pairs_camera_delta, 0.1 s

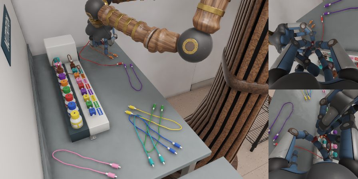R -171 -247 1133, 0 98 -19, -100 0 0, 6, tips 0 -12 162, 128 0 172, 0 13 161, -116 0 177. L -170 -263 1081, -7 19 98, 76 65 -7, 27, tips 0 24 179, 24 0 179, 0 -23 179, -24 0 179. Base. Camera 1562, 1 -78 -63

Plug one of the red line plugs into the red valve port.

R: position x=+0 y=+0 z=+0 rotation rx=+0.1 ry=+0.0 rz=+0.0 grip=-6 thumb thumb_x=+0 thumb_y=+17 thumb_z=-15 index index_x=+2 index_y=+0 index_z=-1 middle middle_x=-1 middle_y=-26 middle_z=-24 | L: position x=-1 y=+0 z=+5 rotation rx=-0.8 ry=+1.9 rz=-0.4 grip=+2 thumb thumb_x=+0 thumb_y=+1 thumb_z=+0 index index_x=+1 index_y=+0 index_z=+0 middle middle_x=+1 middle_y=-2 middle_z=+1 ring ring_x=-1 ring_y=+0 ring_z=+0 | base forward=+0 left=+0 turn_left=+0.0
